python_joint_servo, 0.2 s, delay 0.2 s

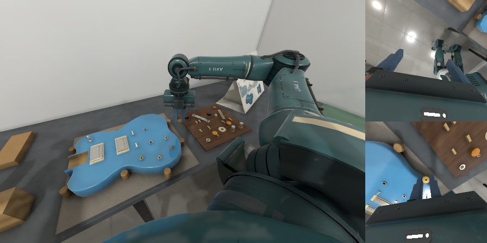R joints 120 71 -114 114 -80 89 -92, 396 -330 102, 0 0 -100, -72 -69 0, 18. L joints 19 137 7 107 142 -100 17, 279 369 339, 0 0 -100, 0 -100 0, 110. Torso joints 339. Base. Head -43 39. Camera 91 -59 420, 56 -53 -63, -69 -73 0
right.servo_j([2.090, 1.233, -1.995, 1.998, -1.394, 1.561, -1.604])
right.gripper.move(0.018)
left.servo_j([0.328, 2.386, 0.117, 1.864, 2.476, -1.752, 0.288])
left.gripper.move(0.110)
torso.move(0.339)
base.move(0.000, 0.000, 0.000)
head.move(-0.758, 0.682)

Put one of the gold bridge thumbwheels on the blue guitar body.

right.servo_j([2.011, 0.937, -1.928, 1.968, -1.336, 1.471, -2.235])
right.gripper.move(0.000)
left.servo_j([0.328, 2.386, 0.117, 1.862, 2.476, -1.753, 0.287])
head.move(-0.757, 0.682)
